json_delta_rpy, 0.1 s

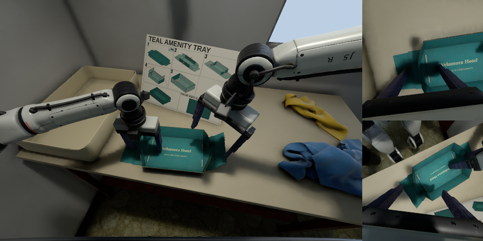R 403 -95 119, 1 16 -99, 70 71 12, 128. L 427 137 14, 0 0 -100, -10 -99 0, 100. Base. Head 0 50. Camera 145 0 519, 64 0 -77, 0 -100 0

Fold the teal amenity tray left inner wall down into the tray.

{"right": {"position": {"x": 0.0, "y": 0.1, "z": -1.8}, "rotation": {"roll": -0.1, "pitch": 0.4, "yaw": -3.6}}}
